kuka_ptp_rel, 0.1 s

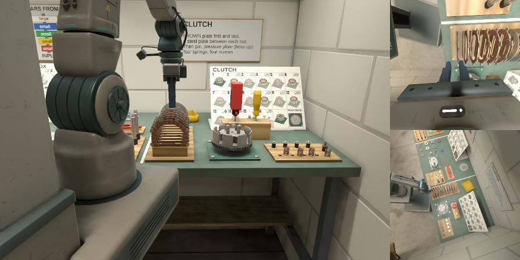R joints 1 8 -1 127 0 44 67, 426 -15 974, 0 -1 -100, 93 36 0, 18. Torso joints 499. Base. Camera -351 -319 1155, 91 27 -31, 29 -96 1

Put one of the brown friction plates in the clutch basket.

PTP_REL {A1 -0.14, A2 0.15, A3 0.12, A4 -0.24, A5 -0.05, A6 0.11, A7 0.30}
